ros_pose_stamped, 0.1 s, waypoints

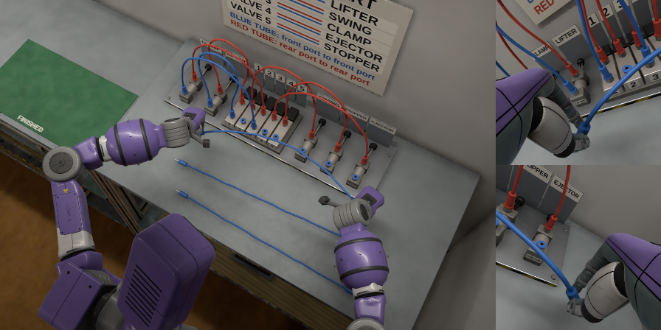R 659 -264 113, 5 -1 -100, 98 -20 5, 2, tips 14 34 124, 17 58 126, 7 45 63, -10 43 56. L 635 265 113, 5 2 -100, -95 -31 -5, 2, tips 13 -35 124, 16 -58 126, 6 -45 63, -10 -43 55. Base. Camera 64 -297 1482, 36 25 -90, 52 -86 -3
right_pose: {position: {x: 0.6587, y: -0.2638, z: 0.1131}, orientation: {x: 0.774, y: 0.633, z: 0.017, w: 0.019}}
right_gripper: {position: 0.0020}
right_thumb: {thumb_x: 0.0137, thumb_y: 0.0344, thumb_z: 0.1243}
right_index: {index_x: 0.0167, index_y: 0.0578, index_z: 0.1264}
right_middle: {middle_x: 0.0068, middle_y: 0.0451, middle_z: 0.0625}
right_ring: {ring_x: -0.0102, ring_y: 0.0431, ring_z: 0.0556}
left_pose: {position: {x: 0.6345, y: 0.2653, z: 0.1133}, orientation: {x: -0.811, y: 0.585, z: -0.016, w: 0.022}}
left_gripper: {position: 0.0020}
left_thumb: {thumb_x: 0.0132, thumb_y: -0.0346, thumb_z: 0.1243}
left_index: {index_x: 0.0157, index_y: -0.0580, index_z: 0.1264}
left_middle: {middle_x: 0.0064, middle_y: -0.0451, middle_z: 0.0628}
left_ring: {ring_x: -0.0100, ring_y: -0.0433, ring_z: 0.0554}
base: {forward: 0.0000, left: 0.0000, turn_left: 0.000}

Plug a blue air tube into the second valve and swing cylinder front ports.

right_pose: {position: {x: 0.6534, y: -0.2373, z: 0.1271}, orientation: {x: 0.770, y: 0.627, z: 0.105, w: -0.059}}
right_gripper: {position: 0.0000}
right_thumb: {thumb_x: 0.0158, thumb_y: 0.0464, thumb_z: 0.1210}
right_index: {index_x: 0.0183, index_y: 0.0447, index_z: 0.1212}
right_ring: {ring_x: -0.0102, ring_y: 0.0414, ring_z: 0.0569}
left_pose: {position: {x: 0.6388, y: 0.2579, z: 0.1271}, orientation: {x: -0.807, y: 0.579, z: -0.106, w: -0.055}}
left_gripper: {position: 0.0000}
left_thumb: {thumb_x: 0.0155, thumb_y: -0.0474, thumb_z: 0.1203}
left_index: {index_x: 0.0177, index_y: -0.0448, index_z: 0.1222}
left_middle: {middle_x: 0.0064, middle_y: -0.0451, middle_z: 0.0627}
left_ring: {ring_x: -0.0100, ring_y: -0.0433, ring_z: 0.0553}
base: {forward: -0.0004, left: -0.0002, turn_left: 0.000}
